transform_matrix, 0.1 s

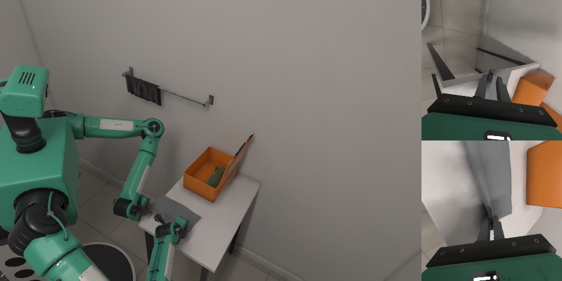R 539 -135 23, 52 43 -74, 57 48 67, 8. L 401 25 28, 51 43 -74, 58 47 67, 21. Base. Camera 312 -755 1063, 35 71 -61, 93 -36 10
right matrix: -0.644 0.566 0.515 0.539 0.765 0.477 0.432 -0.135 -0.001 0.673 -0.740 0.023; gripper: 0.008
left matrix: -0.638 0.575 0.511 0.401 0.770 0.471 0.431 0.025 0.008 0.669 -0.743 0.028; gripper: 0.021
base: 0.000 0.000 0.000

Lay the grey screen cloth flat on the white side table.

right matrix: -0.643 0.566 0.515 0.539 0.766 0.477 0.432 -0.135 -0.001 0.673 -0.740 0.023
left matrix: -0.638 0.574 0.513 0.399 0.770 0.471 0.431 0.023 0.006 0.669 -0.743 0.031
